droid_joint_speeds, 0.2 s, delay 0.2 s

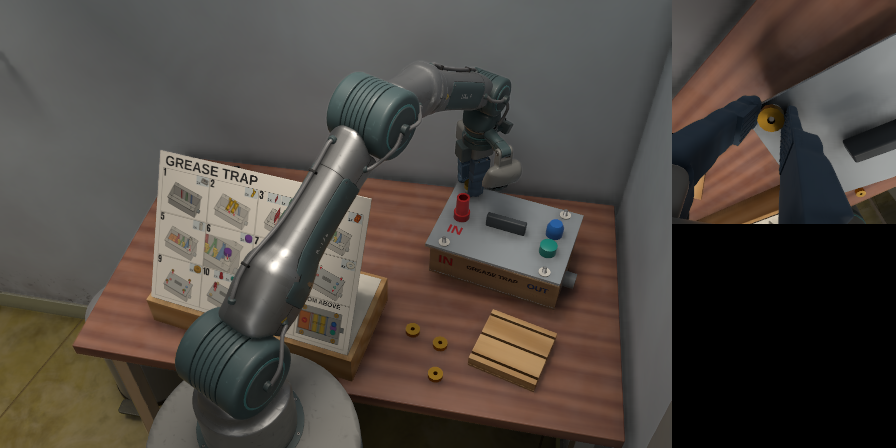R joints 50 51 70 0 58 -148, 469 -531 138, 0 0 -100, -99 -14 0, 27. Torso joints 248. Base. Camera -573 -78 1197, 69 -10 -72, -20 -98 -6

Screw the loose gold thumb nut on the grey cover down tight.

[-0.03, -0.03, 0.05, 0.00, -0.01, 1.97, 0.74, 0.000, 0.000, 0.000, 0.00]
